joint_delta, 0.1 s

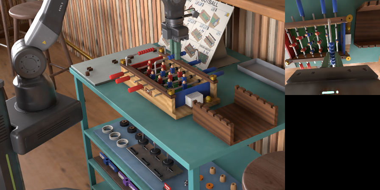R joints 34 39 78 0 64 -14, 466 -347 200, 0 1 -100, -33 -94 -1, 15. Torso joints 423. Base. Camera -849 -1341 897, 66 59 -46, 64 -77 -7

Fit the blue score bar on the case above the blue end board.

R536533464497501466485 B500500500
